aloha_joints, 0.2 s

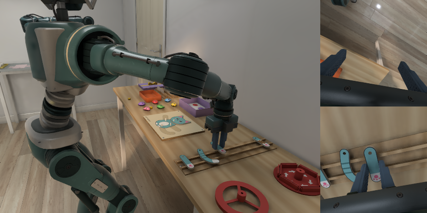R joints 82 83 -103 99 -94 69 -56, 382 -467 44, 0 1 -100, 96 -29 0, 23. L joints 34 108 -26 115 108 -92 16, 309 460 267, 0 0 -100, 0 100 0, 110. Torso joints 385. Base. Camera -223 -841 469, 60 71 -37, 77 -64 1
[0.595, 1.884, -0.446, 2.008, 1.877, -1.613, 0.287, 1.00, 1.425, 1.440, -1.799, 1.731, -1.648, 1.200, -0.969, 0.21, 0.385, 0.000, 0.000, 0.000]

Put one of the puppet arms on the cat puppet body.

[0.595, 1.883, -0.453, 2.010, 1.874, -1.607, 0.287, 1.00, 1.497, 1.416, -1.831, 1.818, -1.662, 1.245, -0.885, 0.16, 0.387, 0.000, 0.000, 0.000]
